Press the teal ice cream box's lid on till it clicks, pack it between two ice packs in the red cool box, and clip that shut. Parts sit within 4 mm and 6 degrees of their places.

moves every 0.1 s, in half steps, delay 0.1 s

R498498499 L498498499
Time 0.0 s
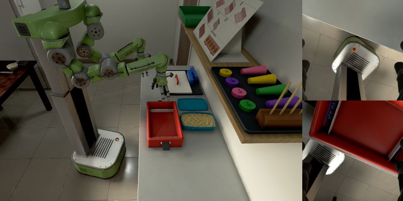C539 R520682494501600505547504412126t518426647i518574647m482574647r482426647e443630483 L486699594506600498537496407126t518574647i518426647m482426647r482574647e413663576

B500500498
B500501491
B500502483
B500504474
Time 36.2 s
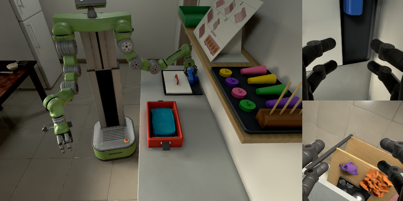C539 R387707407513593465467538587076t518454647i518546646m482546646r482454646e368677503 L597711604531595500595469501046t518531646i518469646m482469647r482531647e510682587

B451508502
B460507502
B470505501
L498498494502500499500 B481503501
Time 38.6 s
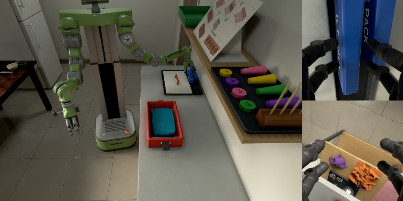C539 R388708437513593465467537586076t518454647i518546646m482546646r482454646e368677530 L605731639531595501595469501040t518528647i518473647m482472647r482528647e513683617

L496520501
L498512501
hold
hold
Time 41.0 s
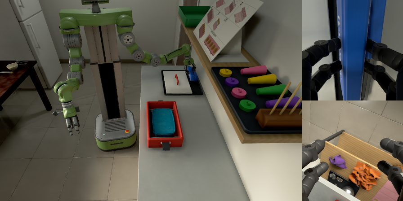C539 R388708437513593465467537586076t518454647i518546646m482546646r482454646e368677530 L604722638531595501595469503027t518521646i518478647m482478646r482521646e513682616

L451446425495472506500
L445470414495468506500
L442488411495466506500
L440494409493466506500
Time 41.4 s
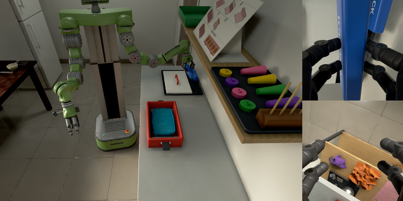C539 R388708437513593465467537586076t518454647i518546646m482546646r482454646e368677530 L594710622527596505593472522027t518521646i518478647m482478646r482521646e508682608

L440496409494466508500
L439496408496464507500
L439496408497464505500
L437498408497466505500
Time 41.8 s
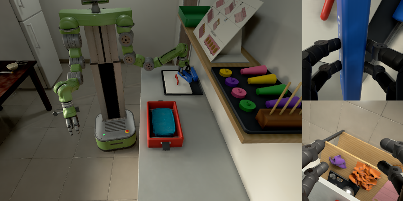C539 R388708437513593465467537586076t518454647i518546646m482546646r482454646e368677530 L581709602522597508585477547027t518521646i518478647m482478646r482521646e499684599

L437498408497466505500
L440496409497464505500
L440496409499464504500
L440498409499466504500
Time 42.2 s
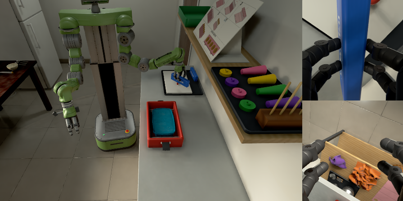C539 R388708437513593465467537586076t518454647i518546646m482546646r482454646e368677530 L568709582516598513571479568027t518521646i518478647m482478646r482521646e490681591

L439498408499466502500
L437496408499464502500
L437496408501464502500
L437498408501464502500
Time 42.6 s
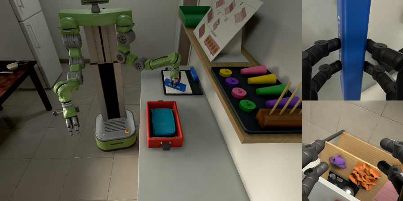C539 R388708437513593465467537586076t518454647i518546646m482546646r482454646e368677530 L557709565512598516554480582027t518521646i518478647m482478646r482521646e484675585

L439498408501464502500
L439496408501466502500e501470460
L440496409502466501500
L440496409502466501500
